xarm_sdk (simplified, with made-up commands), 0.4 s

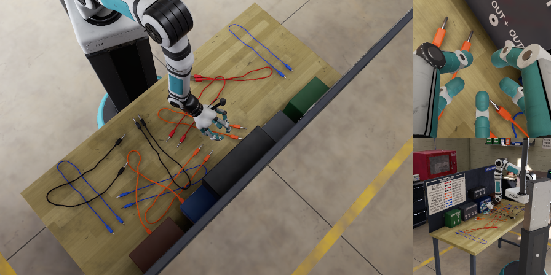R 503 280 96, 51 52 -69, 53 -82 -22, 46, tips 0 -31 147, 29 -10 146, 18 25 146, -18 25 146, -30 -10 147. Base. Camera 868 15 1351, -27 15 -95, 37 93 4
arm.set_servo_cartesian([502.6, 279.9, 95.8, -162.2, -43.6, 20.7])
arm.set_gripper_position(247)
arm.move_thumb(0.0, -30.8, 146.8)
arm.move_index(29.0, -9.7, 146.2)
arm.move_middle(18.1, 25.1, 146.4)
arm.move_ring(-18.1, 25.2, 146.1)
arm.move_little(-29.6, -9.8, 146.8)
base.move(0.0, 0.0, 0.0)

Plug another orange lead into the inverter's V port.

arm.set_servo_cartesian([473.3, 353.2, 77.4, -162.5, -42.5, 26.1])
arm.move_thumb(0.0, -30.3, 146.3)
arm.move_index(28.9, -8.9, 146.2)
arm.move_middle(17.8, 24.6, 145.9)
arm.move_ring(-18.6, 25.8, 146.2)
arm.move_little(-29.2, -9.8, 147.1)
base.move(0.1, 0.1, 0.0)
